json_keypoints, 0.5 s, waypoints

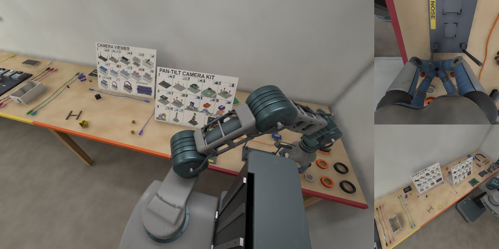R -395 -350 29, 0 1 -100, -71 -71 -1, 7, tips 0 -12 157, 13 0 156, 0 14 156, -13 0 156. Base. Head -74 50. Camera -40 89 720, 17 -61 -77, -96 -27 0
{"arm": {"points": [-395.2, -350.7, 149.5, -385.4, -340.4, 29.6, -404.4, -359.5, 29.4], "thumb": [0.0, -11.9, 156.6], "index": [13.1, 0.0, 156.4], "middle": [0.0, 14.1, 156.3], "ring": [-13.0, 0.0, 156.4]}, "base": [0.0, 0.0, 0.000], "head": [-1.299, 0.878]}

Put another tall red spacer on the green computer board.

{"arm": {"points": [-367.5, -351.9, 232.9, -360.1, -344.1, 112.9, -374.2, -358.3, 112.8], "thumb": [0.0, -6.6, 153.8], "index": [6.0, 0.0, 152.4], "middle": [0.0, 6.1, 152.5], "ring": [-5.6, 0.0, 152.5]}, "base": [-0.2, 0.0, 0.000]}
